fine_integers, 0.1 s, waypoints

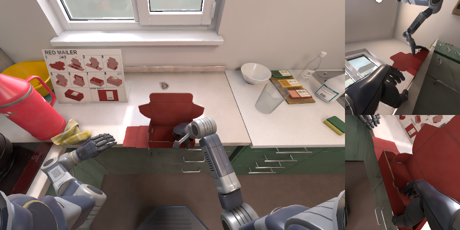R 444 -47 822, -8 -10 -99, 78 61 -13, 63, tips 16 7 124, 20 85 125, 4 85 125, -12 81 121, -27 83 110. L 431 299 814, 63 -59 -51, -2 64 -77, 28, tips 16 -34 121, 21 -77 125, 4 -77 125, -12 -77 122, -28 -79 109. Base. Head 0 52. Camera 103 0 1467, 62 0 -79, 0 -100 0
44434,-4746,82191,-13639,-27947,1978,6304,1632,688,12425,2031,8533,12484,413,8451,12485,-1246,8148,12146,-2733,8308,10959,43116,29942,81370,-3997,22774,-10513,2782,1604,-3398,12070,2124,-7666,12535,431,-7695,12494,-1250,-7728,12172,-2777,-7941,10942,0,0,0,-8,9080

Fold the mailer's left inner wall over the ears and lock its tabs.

44292,-5012,81122,-13501,-27770,2581,6179,1466,829,12423,2058,8687,12546,416,8404,12473,-1250,8151,12144,-2745,8310,10958,43104,30352,80293,-3607,22570,-10162,5236,1432,-842,12424,2121,-7608,12533,436,-7613,12488,-1246,-7673,12173,-2770,-7870,10939,4,6,-1,-113,9073
